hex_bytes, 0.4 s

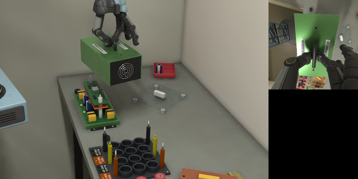R -80 608 1507, -3 100 -2, 87 4 49, 0, tips 0 -6 174, 30 95 176, 0 4 176, -30 95 176. Base. Camera 922, 1 47 88, 100 -2 0

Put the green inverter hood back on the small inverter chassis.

A2167BA807FC7F8A0FFFF800800800800800800800800800800800800800800800
